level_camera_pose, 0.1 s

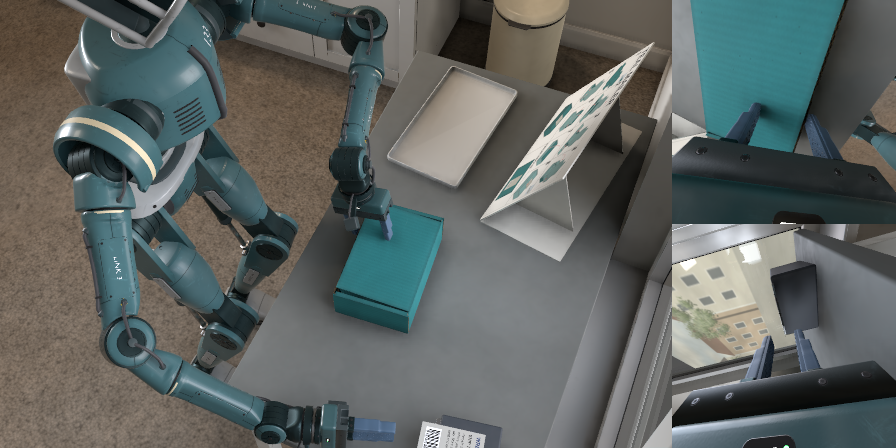R 13 1466 530, 99 7 -8, -7 100 1, 30. L -6 1453 955, 18 98 -8, -91 20 36, 63. Base. Camera 2322, -5 83 56, 100 5 0
R503867382599507492493600501030 L498863489518598492409520536063 B500500500

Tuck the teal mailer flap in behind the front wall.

L498867489518598493409519536063
